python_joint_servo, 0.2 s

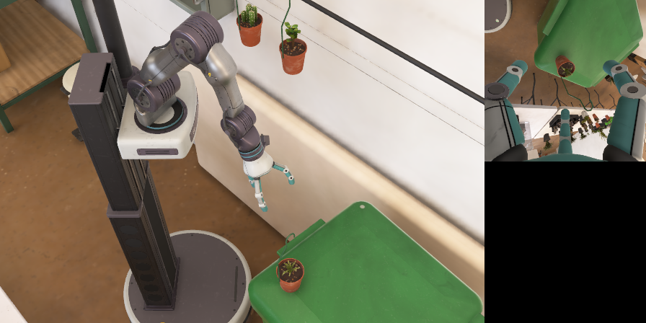R joints 34 31 134 -6 7, 353 -197 1151, 30 -20 -93, 70 -62 36, 105, tips 0 -59 123, 51 30 123, -51 30 123. Torso joints 883. Camera 390 -1093 2403, -7 62 -78, 100 4 -6
arm.servo_j([0.594, 0.535, 2.336, -0.098, 0.124])
arm.gripper.move(0.105)
arm.move_thumb(0.000, -0.059, 0.123)
arm.move_index(0.051, 0.030, 0.123)
arm.move_middle(-0.051, 0.030, 0.123)
torso.move(0.883)

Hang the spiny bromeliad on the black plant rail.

arm.servo_j([0.665, 0.791, 2.362, -0.495, 0.017])
arm.gripper.move(0.106)
arm.move_thumb(0.000, -0.060, 0.123)
arm.move_index(0.052, 0.030, 0.124)
arm.move_middle(-0.052, 0.030, 0.124)
